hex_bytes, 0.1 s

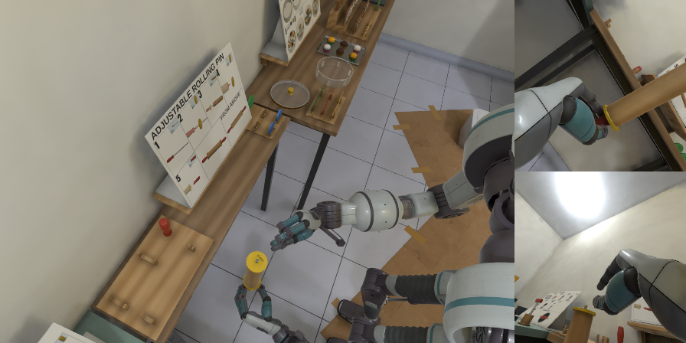R 108 888 346, -82 13 -56, -18 -98 3, 5, tips 21 40 153, 24 76 155, 9 54 92. L 48 1159 297, -17 -2 98, 99 0 17, 18, tips 21 -38 153, 29 -74 155, 6 -78 155. Base. Camera 1804, 5 83 55, 100 -6 0

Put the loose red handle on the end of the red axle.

7FB8207F482A7FB807F068017E48007FA8267FC800800800800800800800800800F98800800800800800800800800800800800800
